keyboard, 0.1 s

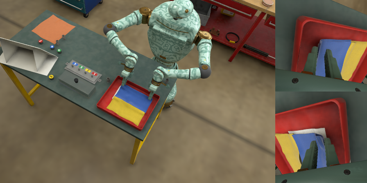R 20 1376 895, -21 89 -41, 42 46 78, 16. L 217 1377 788, -20 89 -41, -41 -46 -79, 16. Base. Camera 2271, 8 85 52, 100 -9 0

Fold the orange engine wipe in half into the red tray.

R> d1 r4 w2 L> d1 r4 w3
